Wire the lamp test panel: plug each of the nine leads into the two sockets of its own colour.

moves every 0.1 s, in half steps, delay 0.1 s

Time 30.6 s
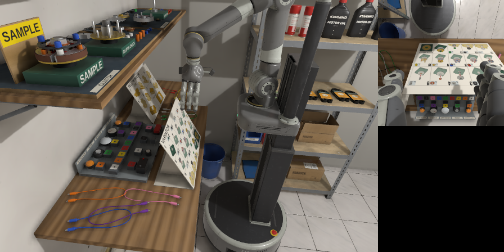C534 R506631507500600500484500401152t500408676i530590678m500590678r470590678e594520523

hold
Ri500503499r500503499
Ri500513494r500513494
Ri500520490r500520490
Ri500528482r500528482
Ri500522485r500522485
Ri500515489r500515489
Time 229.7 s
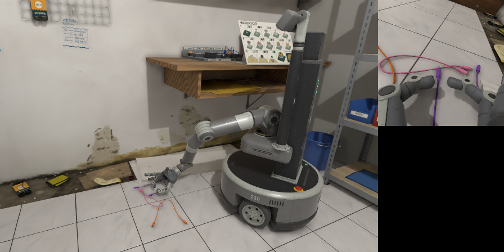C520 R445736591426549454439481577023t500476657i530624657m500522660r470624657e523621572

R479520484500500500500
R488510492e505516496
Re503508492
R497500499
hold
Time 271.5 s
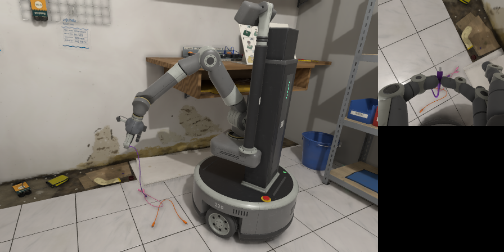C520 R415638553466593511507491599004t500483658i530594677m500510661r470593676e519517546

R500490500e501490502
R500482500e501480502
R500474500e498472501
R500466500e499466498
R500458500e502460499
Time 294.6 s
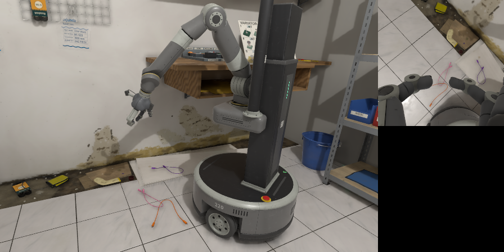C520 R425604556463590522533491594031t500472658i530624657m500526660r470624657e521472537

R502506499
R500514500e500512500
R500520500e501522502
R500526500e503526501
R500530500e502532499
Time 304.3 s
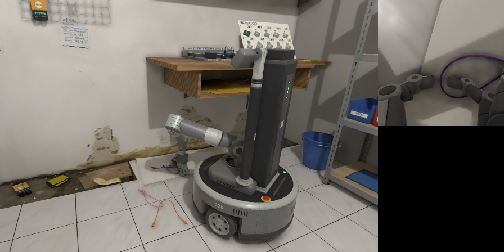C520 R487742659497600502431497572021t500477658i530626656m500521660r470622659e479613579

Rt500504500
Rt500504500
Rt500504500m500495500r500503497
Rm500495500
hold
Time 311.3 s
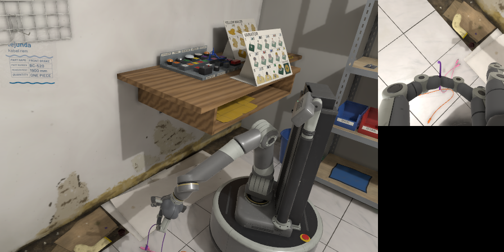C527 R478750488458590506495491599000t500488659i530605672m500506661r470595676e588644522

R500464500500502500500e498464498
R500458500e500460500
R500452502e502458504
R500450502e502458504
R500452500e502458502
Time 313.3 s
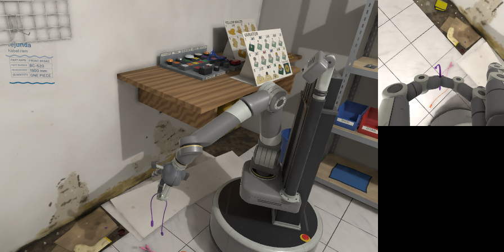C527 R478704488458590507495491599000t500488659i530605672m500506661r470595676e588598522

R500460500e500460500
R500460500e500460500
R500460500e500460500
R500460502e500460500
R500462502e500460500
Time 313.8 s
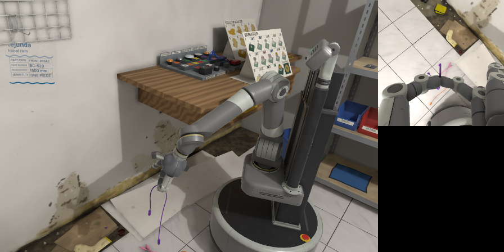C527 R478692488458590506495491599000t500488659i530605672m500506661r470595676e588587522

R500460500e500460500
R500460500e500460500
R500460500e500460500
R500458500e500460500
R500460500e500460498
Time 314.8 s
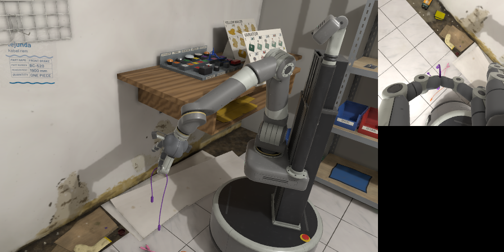C527 R478670488458590506495491599000t500488659i530605672m500506661r470595676e588564522

R500466500e498462498
R500472500e498464496
R500480500e498474496
R500486500e500486498
hold
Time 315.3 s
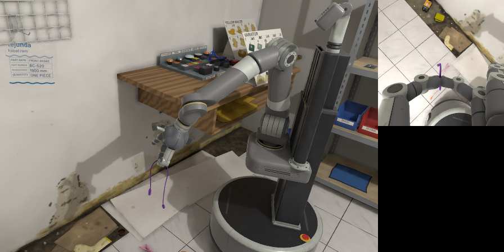C527 R478663488458590506495491599000t500488659i530605672m500506661r470595676e588556521

hold
hold
hold
hold
hold
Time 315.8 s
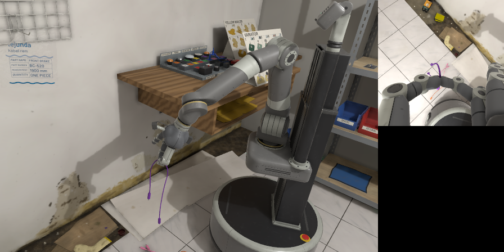C527 R478662488458590506495491599000t500488659i530605672m500506661r470595676e588556521

hold
hold
R500496500
R500490500e500490502
R500482500e500480500
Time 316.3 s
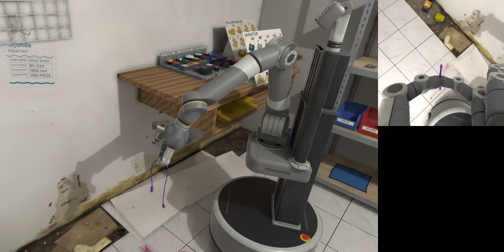C527 R478662488458590507495491599000t500488659i530605672m500506661r470595676e588556522

R500476502e500474500
R502470500e500470500
R500462500e500464500
R500456500e500460500
R500452500e502458502
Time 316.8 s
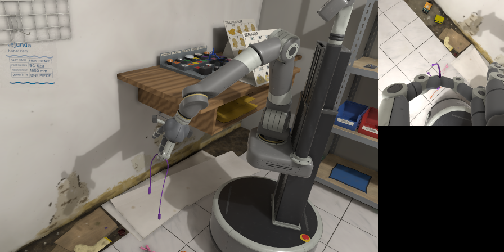C527 R478654488458590506495491599000t500488659i530605672m500506661r470595676e588549522

R500450500e502458504
R500456500e500460502
R500462502e500460500
R500460500e500460500
R500458500e500460500
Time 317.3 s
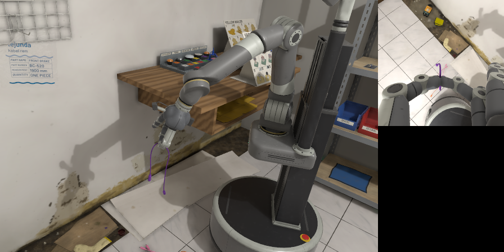C527 R478642488458590506495491599000t500488659i530605672m500506661r470595676e588537522

R500460500e500460500
R502460500e500460500
R500458500e500460500
R500460500e500460500
R500462502e500460500
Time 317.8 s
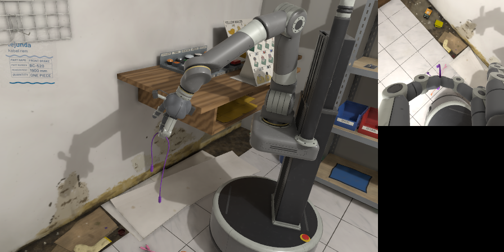C527 R478629488458590506495491599000t500488659i530605672m500506661r470595676e588524522

R500460502e500460500
R500458500e500460500
R500460500e500460500
R500462500e500460498
R500458500e500460500
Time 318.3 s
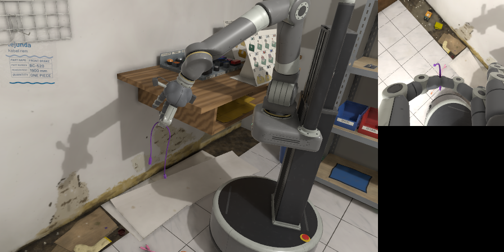C527 R478619488458590506495491599000t500488659i530605672m500506661r470595676e588515522

R500458500e500460500
R500462500e500460500
R502460500e500460500
R500458500e500460500
R500460500e500460500
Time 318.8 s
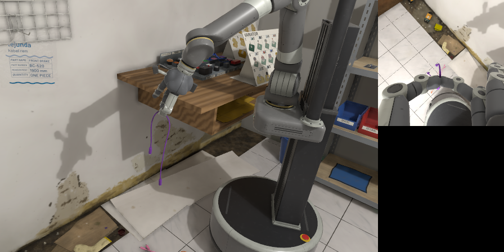C527 R478608488458590507495491599000t500488659i530605672m500506661r470595676e588503522

R500462502e500460500
R500458502e500460500
R500460500e500460500
R500462500e500460500
R500458500e500460500
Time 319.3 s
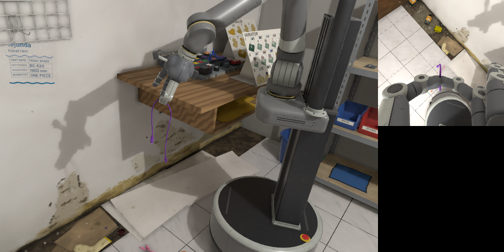C527 R478596488458590506495491599000t500488659i530605672m500506661r470595676e588490522

R502458500e500460500
R502460500e500460500
R500460500e500460500
R500460500e498460500
R500460502e500460500
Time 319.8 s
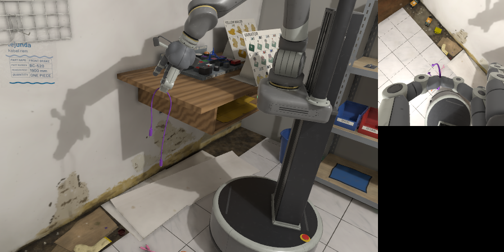C527 R478586488458590506495491599000t500488659i530605672m500506661r470595676e588481522

R500460502e500460500
R500462500e500460498
R500466500e498462496
R500472500e496464496
R500478500e498474498
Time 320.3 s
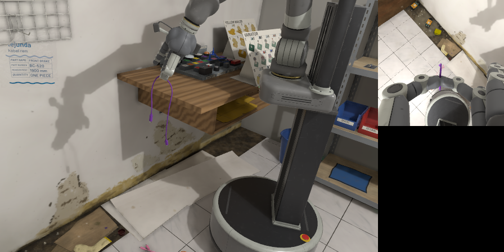C527 R478574488458590507495491599000t500488659i530605672m500506661r470595676e588468522

R500486500e500484500
R500492500
R500496500
hold
hold
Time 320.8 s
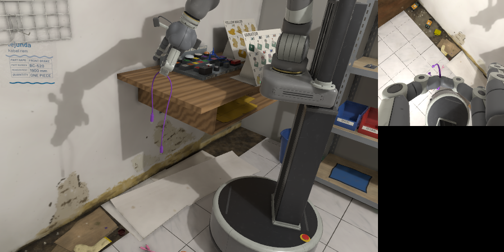C527 R478572488458590507495491599000t500488659i530605672m500506661r470595676e588466522

hold
hold
hold
hold
hold
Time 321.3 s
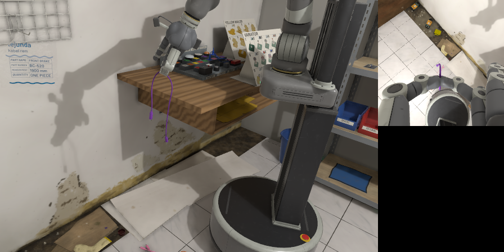C527 R478572488458590506495491599000t500488659i530605672m500506661r470595676e588466522

hold
hold
hold
hold
hold
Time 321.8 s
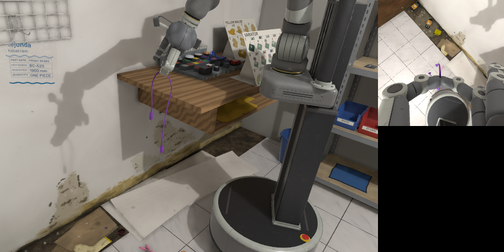C527 R478572488458590506495491599000t500488659i530605672m500506661r470595676e588466522

hold
hold
hold
hold
hold
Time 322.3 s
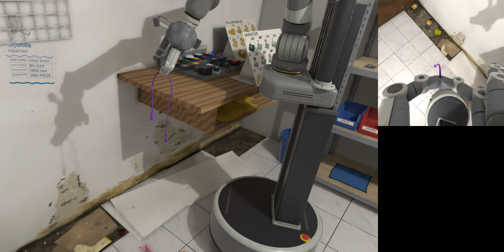C527 R478572488458590506495491599000t500488659i530605672m500506661r470595676e588466522

hold
hold
hold
hold
hold
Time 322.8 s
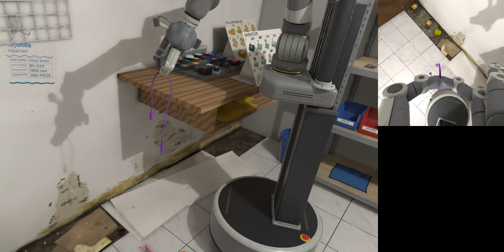C527 R478572488458590506495491599000t500488659i530605672m500506661r470595676e588466522

hold
hold
hold
hold
hold
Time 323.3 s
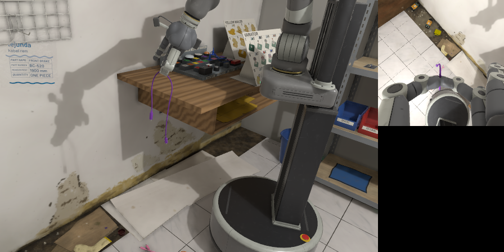C527 R478572488458590506495491599000t500488659i530605672m500506661r470595676e588466522

hold
hold
hold
hold
hold
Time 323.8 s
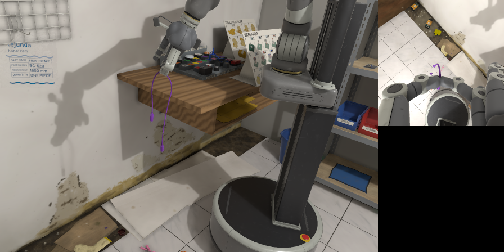C527 R478572488458590506495491599000t500488659i530605672m500506661r470595676e588466522

hold
hold
hold
hold
hold
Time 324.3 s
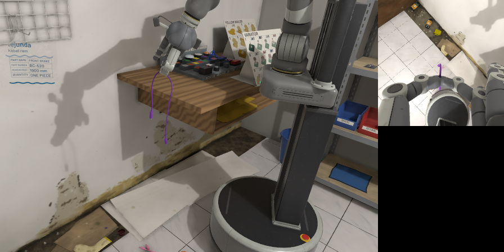C527 R478572488458590506495491599000t500488659i530605672m500506661r470595676e588466522

hold
hold
hold
hold
hold
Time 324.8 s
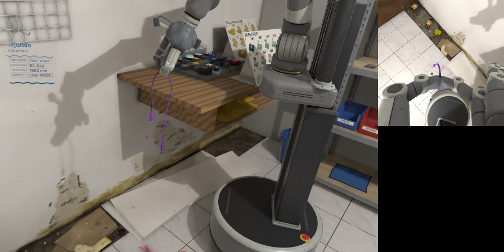C527 R478572488458590506495491599000t500488659i530605672m500506661r470595676e588466522

hold
hold
hold
hold
R490500522506492500500
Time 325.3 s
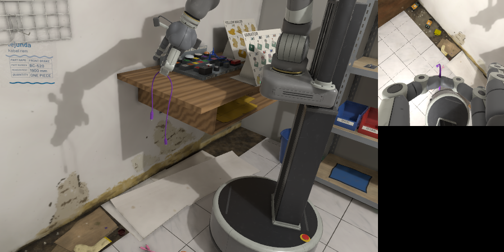C527 R478572488458590506495491599000t500488659i530605672m500506661r470595676e588466522

R479500548510482500500
R469500567514476500500
R462500579516472500500
R462502583516472500500
R462500585518470500500
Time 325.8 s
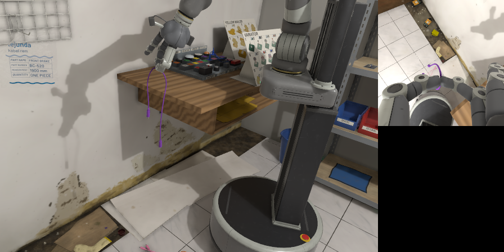C527 R472572501456590508478481596000t500488659i530605672m500506661r470595676e585465526

R462500585518470500500
R460500583518472502500
R460502583518470502500
R462502583518470500500
R460500585518472502500
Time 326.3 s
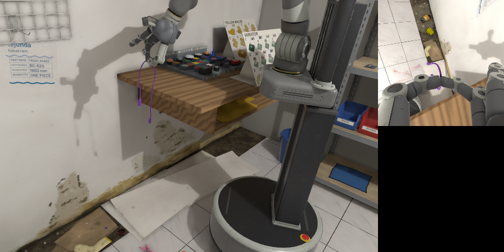C527 R460572524453588510452465581000t500488659i530606672m500506661r470595676e579465532

R460500583518472502500
R460502583518470502500
R460502583516472502500
R460502585516474504500
R460504583514474506500
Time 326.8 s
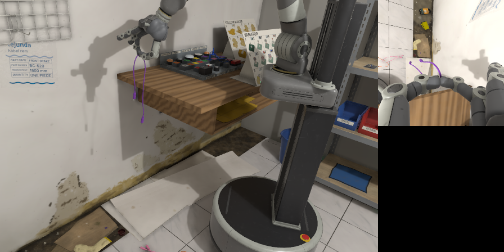C527 R449573548449585511434452558000t500488659i530606672m500506661r470595676e571467540

R458504581514474506500
R458504583514474506500
R458506583514474506500
R458506583514474506500
R460506583514476506500
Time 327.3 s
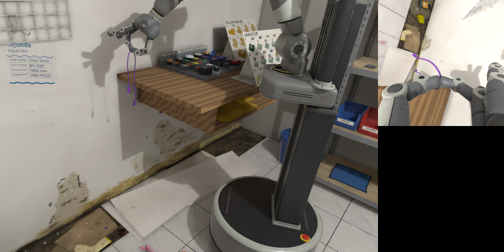C527 R436574571442581509425442532000t500488659i530606672m500506661r470595676e562470554

R464506583512476504500
R482506586512476504500
R506508584510480502500
R543508567506484498500
R569506547502486496500
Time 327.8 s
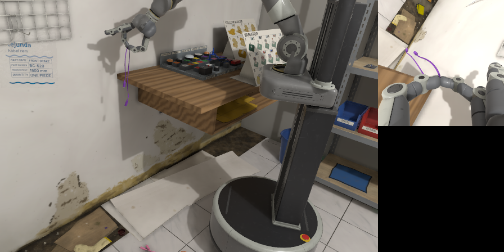C527 R430576594438578505422438508000t500488659i530606672m500506661r470595676e558475574

R585506532500488494500
R590508522500488492500
R590508516500490492500
R592508516498490490500
R592510516498490490500
